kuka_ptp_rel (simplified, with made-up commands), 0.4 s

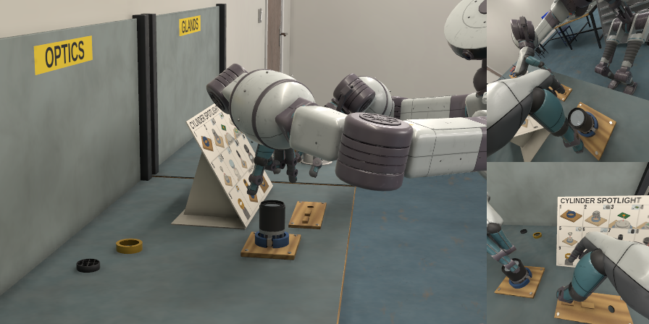R joints 110 43 -68 134 51 -75 99, 624 52 143, 0 54 -84, 100 1 1, 48, tips 21 11 153, 21 104 155, 8 55 93. L joints 135 63 -90 106 131 -84 -70, 623 251 156, 0 -1 -100, 40 92 -1, 85, tips 21 13 152, 21 -130 153, 9 -54 93. Torso joints 279. Base. Camera 149 1928 600, 30 -93 -22, -95 -31 1

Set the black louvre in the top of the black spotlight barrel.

R: GRIP(48.1)
L: PTP_REL {A1 -0.53, A2 0.25, A3 -0.06, A4 -5.16, A5 -0.83, A6 -0.09, A7 3.86}
L: GRIP(63.2)
L: SET_thumb({thumb_x 0.1, thumb_y -9.0, thumb_z -0.8})
L: SET_index({index_x 0.1, index_y 13.7, index_z 0.8})
